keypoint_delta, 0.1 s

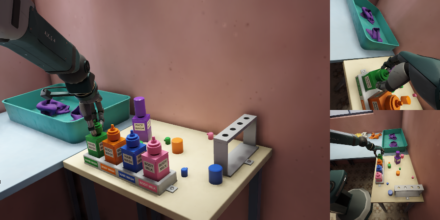R -231 354 829, 3 100 1, 6 -1 100, 39, tips 14 20 125, 24 74 126, 7 74 125. Base. Camera 1269, -3 35 93, 100 7 0

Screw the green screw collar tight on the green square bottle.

R465508486591487527541486529t501500500i500500499m500499500 B500500500
